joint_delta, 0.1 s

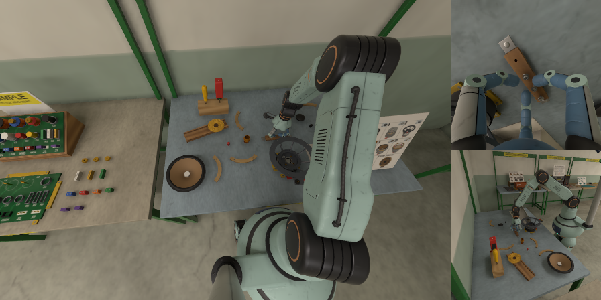R joints 15 47 97 2 31 43, 500 -135 40, 0 0 -100, 50 -87 -1, 24, tips 0 -20 133, 18 10 133, -17 10 133. Torso joints 317. Base. Camera 34 203 751, 48 -5 -87, -10 -99 0

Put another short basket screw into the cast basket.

R500505498500497500501t500500500i500500500m500500500 B500500500
